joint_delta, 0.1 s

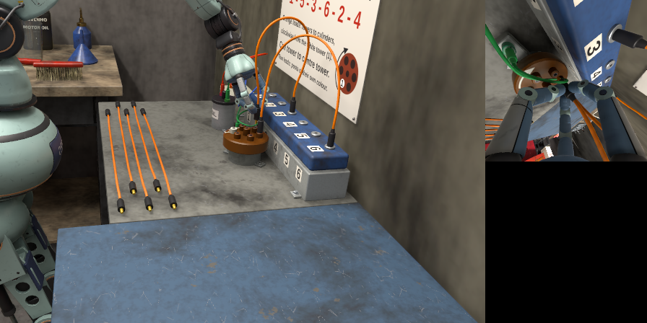R joints -8 40 92 -55 44 110, 617 -57 138, 29 -53 -80, 39 -70 60, 9, tips 0 -10 144, 13 5 145, -13 5 145. Torso joints 322. Base. Camera 192 -1217 552, 30 86 -42, 95 -29 8

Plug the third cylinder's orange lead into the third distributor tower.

R500507500495497508491t500504498i483497492m518497490
